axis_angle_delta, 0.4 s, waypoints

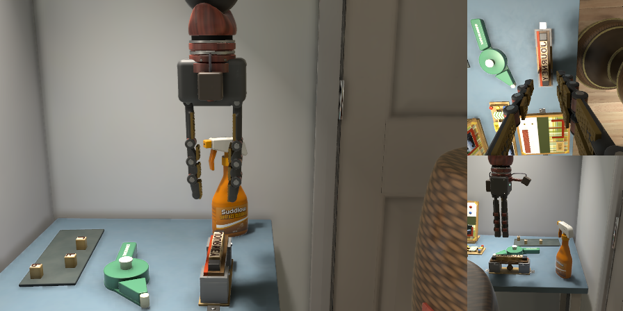R 439 -203 167, 0 1 -100, -97 23 0, 39. Base. Camera 542 492 381, -18 -95 -24, -98 19 -1

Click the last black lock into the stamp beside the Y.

position: -0.1 -0.6 0.5; rotation: -0.21 0.98 -0.01 0.6; gripper: 8.0
